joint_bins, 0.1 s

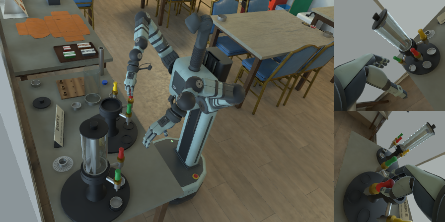R joints 148 35 60 124 36 -16 -39, 410 -38 1009, -1 4 -100, 64 77 2, 13, tips 13 25 104, 20 50 105, 5 50 105, -8 37 47. L joints 169 41 27 79 64 -34 -58, 501 400 1140, 0 -1 -100, -100 -6 0, 81, tips 13 10 103, 18 -89 104, 3 -89 105, -11 -90 102. Torso joints 624. Base. Camera 918 996 1939, -45 -60 -66, -87 47 16

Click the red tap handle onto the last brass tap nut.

127 128 127 130 127 131 128 0 128 130 127 128 127 128 128 127 128 128 128 128 128 128 128 128 128 128 128 255 128 128 128 128 128 128 128 128 128 128 128 128 128 128 128 128
